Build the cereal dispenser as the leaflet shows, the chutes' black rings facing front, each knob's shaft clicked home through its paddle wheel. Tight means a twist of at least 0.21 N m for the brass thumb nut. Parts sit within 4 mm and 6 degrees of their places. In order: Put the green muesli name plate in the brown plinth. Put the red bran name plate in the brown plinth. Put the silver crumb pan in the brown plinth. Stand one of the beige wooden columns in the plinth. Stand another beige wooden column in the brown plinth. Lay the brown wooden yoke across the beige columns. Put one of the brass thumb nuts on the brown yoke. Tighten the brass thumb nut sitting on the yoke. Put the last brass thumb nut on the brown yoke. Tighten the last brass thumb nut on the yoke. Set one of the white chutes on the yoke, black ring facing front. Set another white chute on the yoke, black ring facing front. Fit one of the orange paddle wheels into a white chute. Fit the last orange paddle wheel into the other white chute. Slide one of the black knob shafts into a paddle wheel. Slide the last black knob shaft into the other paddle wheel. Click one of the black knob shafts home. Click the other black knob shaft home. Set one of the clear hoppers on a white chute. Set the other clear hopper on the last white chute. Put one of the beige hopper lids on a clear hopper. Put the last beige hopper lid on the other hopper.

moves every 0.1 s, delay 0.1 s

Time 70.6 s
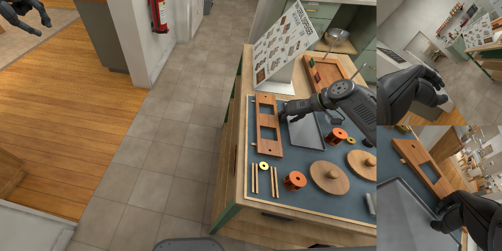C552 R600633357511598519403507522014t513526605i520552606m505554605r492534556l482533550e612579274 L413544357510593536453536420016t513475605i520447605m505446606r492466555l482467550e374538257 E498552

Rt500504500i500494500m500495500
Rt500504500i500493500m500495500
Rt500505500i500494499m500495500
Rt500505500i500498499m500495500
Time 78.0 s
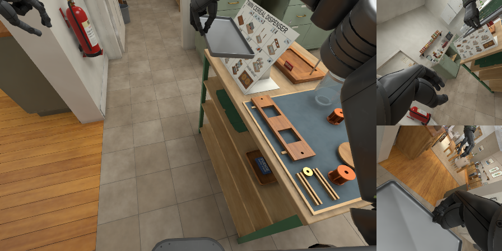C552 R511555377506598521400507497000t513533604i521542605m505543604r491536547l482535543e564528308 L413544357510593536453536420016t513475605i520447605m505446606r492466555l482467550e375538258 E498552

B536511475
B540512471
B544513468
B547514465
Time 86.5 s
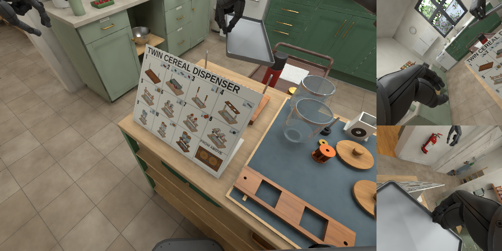C552 R531551372507598521404500529000t512534604i520542606m505544604r491536547l482535543e589525297 L413544356510593536453536420016t513475605i520447605m505446606r492466555l482467550e374539257 E498552

R551490486501524504500e541497469
R552490486501524504500e538499468
R550490487501522504500e533500470
R537492490501516503500e522500479
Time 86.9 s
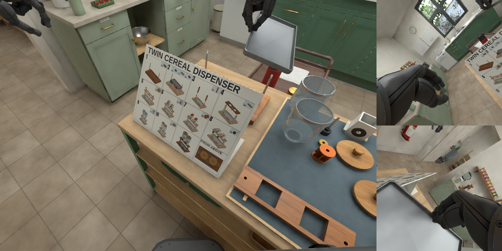C552 R547549368507598520415495553000t513534604i520542606m505544604r491536547l482535543e602525287 L413544357510593536453536420016t513475605i520447605m505446606r492466555l482467550e375538257 E498552

Re511500489
hold
hold
hold
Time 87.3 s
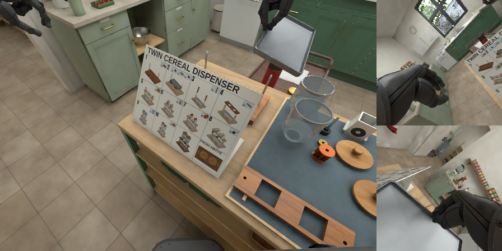C552 R552548367507598520420493559000t513534604i520542606m505544604r491536547l482535543e605525284 L413544357510593536453536420016t513475605i520447605m505446606r492466555l482467550e374539257 E498552

hold
hold
hold
R501499497
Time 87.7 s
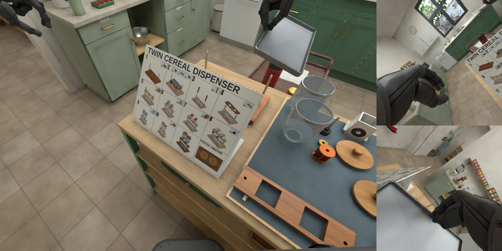C552 R552548367507598520420493560000t513534604i520542606m505544604r491536547l482535543e605525284 L413544357510593536453536420016t513475605i520447605m505446606r492466555l482467550e374539257 E498552

Rm499484490
hold
R501498498
hold
hold
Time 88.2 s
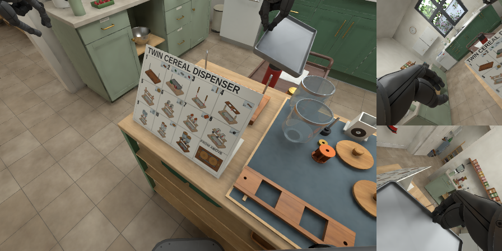C552 R552548367507598520420494559000t513534604i520542606m505544604r491536547l482535543e606525283 L413544357510593536453536420016t513475605i520447605m505446606r492466555l482467550e374539257 E498552

B500501499
B501504497
B502509495
B503514492
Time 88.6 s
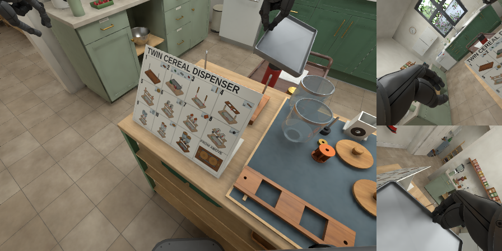C552 R552548367507598520420493559000t513534604i520542606m505544604r491536547l482535543e605525284 L413544357510593536453536420016t513475605i520447605m505446606r492466555l482467550e374539257 E498552

B505519489
B506523486
B507528483
B508532480
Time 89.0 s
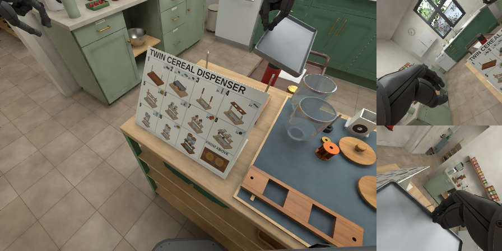C552 R552548367507598520420493559000t513534604i520542606m505544604r491536547l482535543e605525284 L413544357510593536453536420016t513475605i520447605m505446606r492466555l482467550e374539257 E498552

B509536478
B510540476
B511544474
B513547471
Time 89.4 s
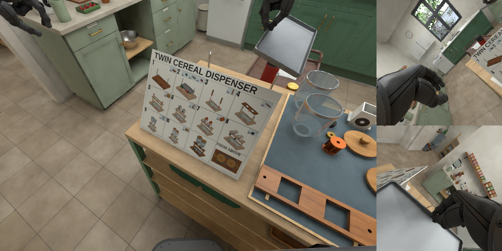C552 R552548367507598520420493559000t513534604i520542606m505544604r491536547l482535543e605525284 L413544357510593536453536420016t513475605i520447605m505446606r492466555l482467550e374539257 E498552

B514550469
B514553467
B515556465
B516559464
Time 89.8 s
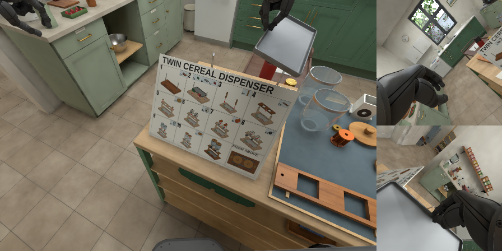C552 R552548367507598520420493559000t513534604i520542606m505544604r491536547l482535543e605525284 L413544357510593536453536420016t513475605i520447605m505446606r492466555l482467550e374539257 E498552

B516562463
B517563461
B518565460
B518566459
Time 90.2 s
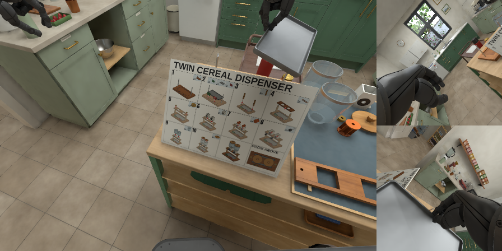C552 R552548367507598521420493559000t513534604i520542606m505544604r491536547l482535543e606525284 L413544357510593536453536420016t513475605i520447605m505446606r492466555l482467550e375539257 E498552

Ri491473482m499484491 B518567459
B519568458
B519569458
B519569458
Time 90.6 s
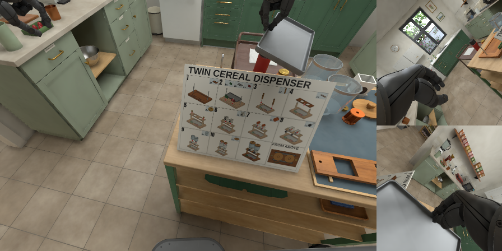C552 R552548367507598520420493559000t513534604i520542606m505544605r491536547l482535543e605525284 L413544357510593536453536420016t513475605i520447605m505446606r492466555l482467550e374539257 E498552

B519568458
B519567459
B518566459
B518565460
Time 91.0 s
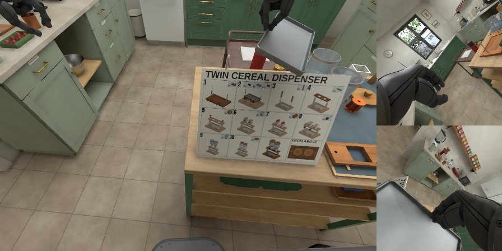C552 R552548367507598520420494559000t513534604i520542606m505544605r491536547l482535543e606525284 L413544357510593536453536420016t513475605i520447605m505446606r492466555l482467550e375539257 E498552

B517564461
B517563462
B516560463
B515557464
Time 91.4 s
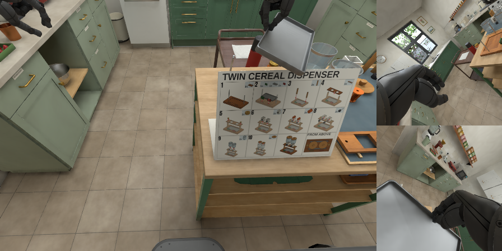C552 R552548367507598520420494559000t513534604i520542606m505544605r491536547l482535543e606525284 L413544357510593536453536420016t513475605i520447605m505446606r492466555l482467550e375539257 E498552

B515555466
B514552468
B513549470
B512545473
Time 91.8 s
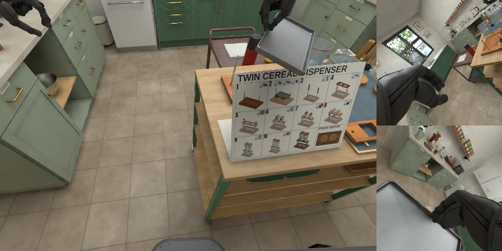C552 R552548367507598520420494559000t513534604i520542606m505544605r491536547l482535543e606525283 L413544357510593536453536420016t513475605i520447605m505446606r492466555l482467550e375539257 E498552

B511542475
B509538477
B508534479
B507529482
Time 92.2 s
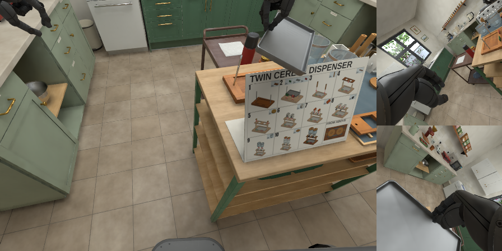C552 R552548367507598520420494559000t513534604i520542606m505544605r491536547l482535543e606525283 L413544357510593536453536420016t513475605i520447605m505446606r492466555l482467550e375539257 E498552

B507525485
B505520487
B504516490
B503511493
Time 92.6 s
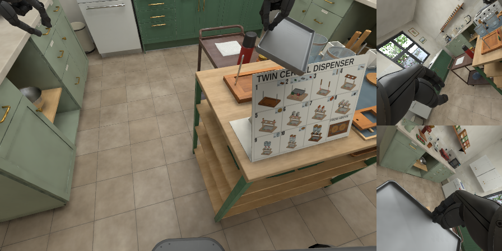C552 R553548367507598520420494559000t513534604i520542605m505544605r491536547l482535543e606525283 L413544357510593536453536420016t513475605i520447605m505446606r492466555l482467550e375538257 E498552

B502507496
hold
B502503498
B506506495
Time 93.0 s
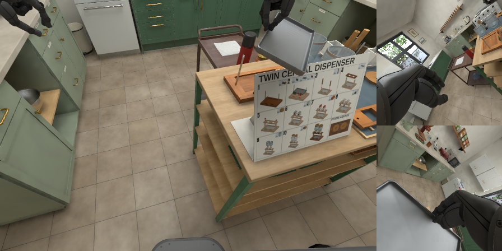C552 R552548367507598520420493559000t513534604i520542605m505544605r491536547l482535543e606525284 L413544357510593536453536420016t513475605i520447605m505446606r492466555l482467550e374539257 E498552

B511511491
B515516487
B518520484
B522524481
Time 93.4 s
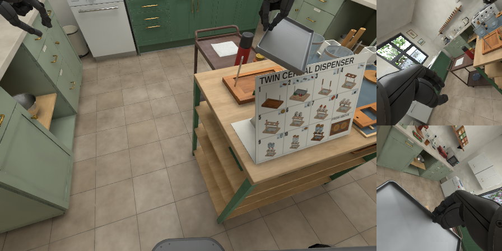C552 R552548367507598520420493559000t513534604i520542605m505544605r491536547l482535543e605525284 L413544357510593536453536420016t513475605i520447605m505446606r492466555l482467550e374538257 E498552

B525527478
B529530475
B532534472
B535537470
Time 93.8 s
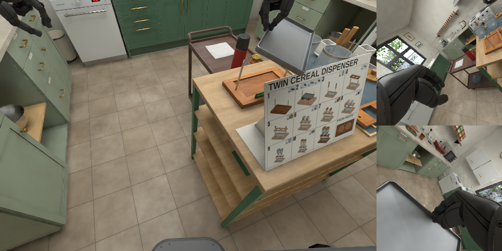C552 R552548367507598521420493559000t513534604i520542605m505544605r491536547l482535543e605525284 L413544357510593536453536420016t513475605i520447605m505446606r492466555l482467550e374539258 E498552

B538540468
B541542465
B544544463
B546546462
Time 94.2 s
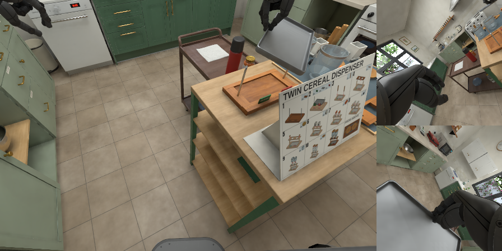C552 R552548367507598520420493559000t513534604i520542605m505544605r491536547l482535543e606525284 L413544357510593536453536420016t513475605i520447605m505446606r492466555l482467550e375539258 E498552

B547549460
Ri491474483m498483489 B548550459
B549551458
B551551458
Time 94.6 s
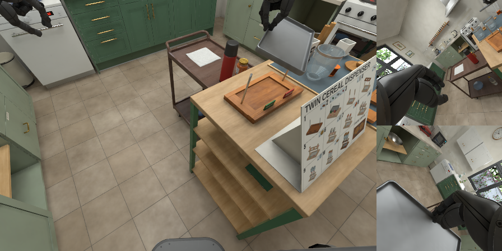C552 R552548367507598520420494559000t513534604i520542605m505544605r491536547l482535543e606525284 L413544357510593536453536420016t513475605i520447605m505446606r492466555l482467550e375539257 E498552

B551551457
B551552457
B551552457
B550551457
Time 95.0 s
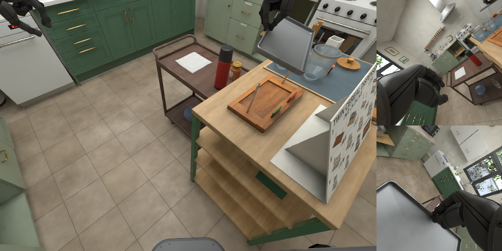C552 R552548367507598520420494559000t513534604i520542605m505544605r491536547l482535543e606525284 L413544357510593536453536420016t513475605i520447605m505446606r492466555l482467550e375539257 E498552

B549550458
B548549460
B546547461
B544545462
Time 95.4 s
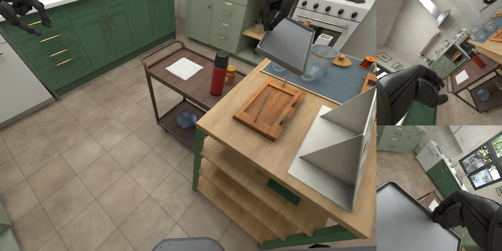C552 R552548367507598520420494559000t513534604i520542605m505544605r491536547l482535543e606525283 L413544357510593536453536420016t513475605i520447605m505446606r492466555l482467550e375539257 E498552

B542544464
B540542466
B537538468
B534535471
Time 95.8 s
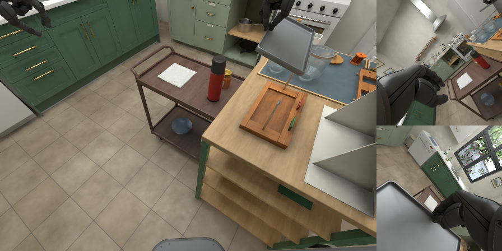C552 R552548367507598520420494559000t513534604i520542605m505544605r491536547l482535543e606525283 L413544356510593536453536420016t513475605i520447605m505446606r492466555l482467550e375539256 E498552

B531532474
B528529476
B524526479
B520522483
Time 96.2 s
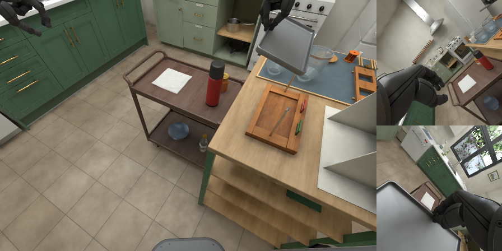C552 R552548366507598520420494559000t513534604i520542605m505544605r491536547l482535543e606525283 L413544356510593536453536420016t513475605i520447605m505446606r492466555l482467550e375538256 E498552

B516518486
B513513489
B509509492
B505505496
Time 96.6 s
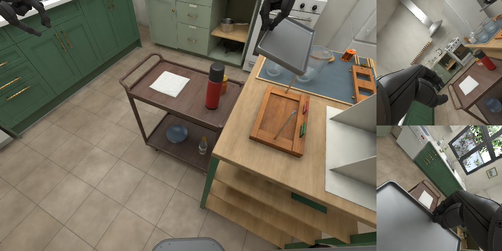C552 R553548366507598520420494559000t513534604i520542605m505544605r491536547l482535543e606525283 L413544356510593536453536420016t513475605i520447605m505446606r492466555l482467550e375538256 E498552

hold
hold
hold
hold
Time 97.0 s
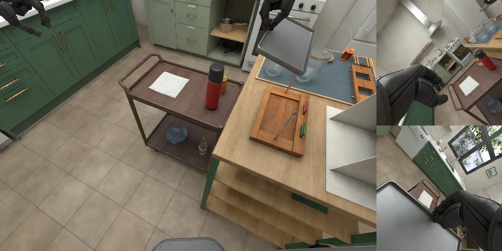C552 R552548367507598521420493559000t513534604i520542605m505544605r491536547l482535543e606525284 L413544356510593536453536420016t513475605i520447605m505446606r492466555l482467550e374539257 E498552

hold
R520499504497498496500
R542499508495497494500
R559500512494496492500
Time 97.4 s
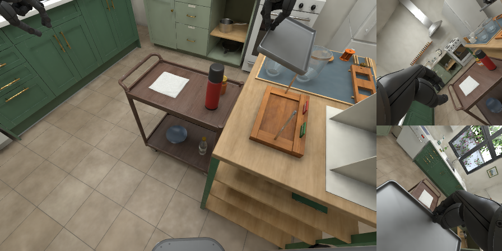C552 R557548368510598518419497558000t513534604i520542605m505544605r491536547l482535543e606525284 L413544357510593536453536420016t513475605i520447605m505446606r492466555l482467550e375539257 E498552

R564505512494496493500
R554523510495496494500e499510505
R540543507e505516501
R525558504498498496500
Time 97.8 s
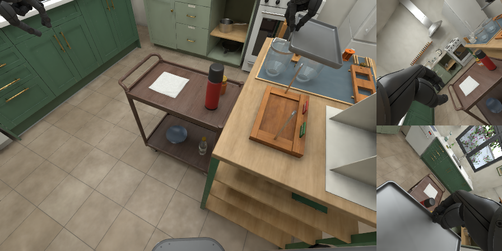C552 R575554372514598513417505555000t513534604i520542605m505544605r491536547l482535543e605529285 L413544357510593536453536420016t513475605i520447605m505446606r492466555l482467550e374539257 E498552

R516566502498499497500
R510569500
R507570499499500498500
R504571499499499498500e503525503
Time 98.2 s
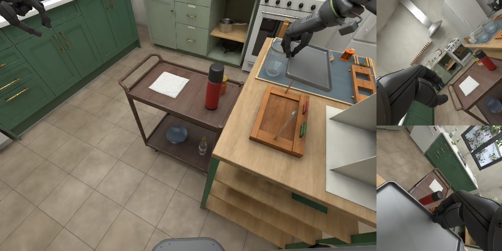C552 R579576373517598512416508554000t513534604i520542605m505544605r491536547l482535543e609538285 L413544357510593536453536420016t513475605i520447605m505446606r492466555l482467550e374539257 E498552

R504571499e501525504
R503571499e499525505
R503571498499500498500e497525506
R502570498e495527509
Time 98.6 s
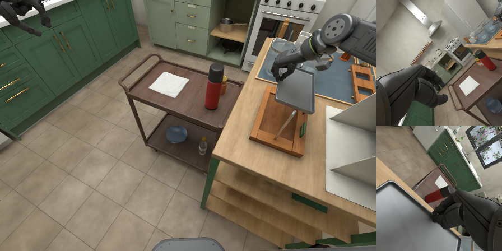C552 R581599373518598511416509553000t513534604i520542605m505544605r491536547l482535543e609546285 L413544357510593536453536420016t513475605i520447605m505446606r492466555l482467550e374539257 E498552

R502566498499499498500e492526509
R502548498
hold
R500509499
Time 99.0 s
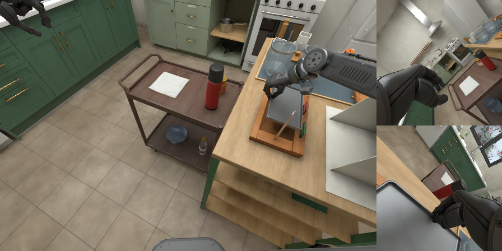C552 R581617372519598510416511553000t513534604i520542605m505544605r491536547l482535543e608552287 L413544357510593536453536420016t513475605i520447605m505446606r492466555l482467550e374539256 E498552

hold
hold
hold
hold
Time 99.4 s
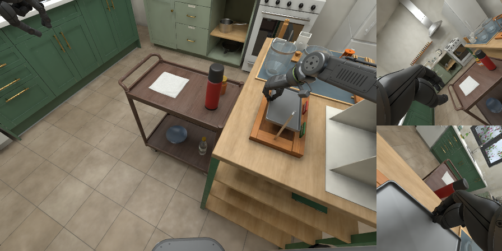C552 R581618373519598510416511553000t513534604i520542605m505544605r491536547l482535543e608553287 L413544357510593536453536420016t513475605i520447605m505446606r492466555l482467550e374539257 E498552

hold
hold
R499498499
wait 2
R500508498503502501500
R501516497505504501500
R502516496504504501500
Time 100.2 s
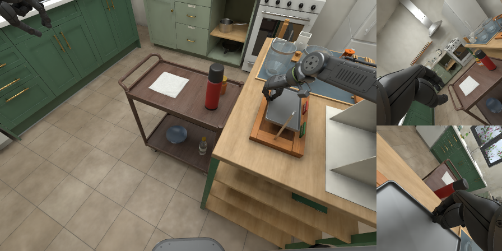C552 R581619373518598512416509553000t513534604i520542605m505544605r491536547l482535543e608554287 L413544357510593536453536420016t513475605i520447605m505446606r492466555l482467550e374539257 E498552

hold
hold
hold
hold
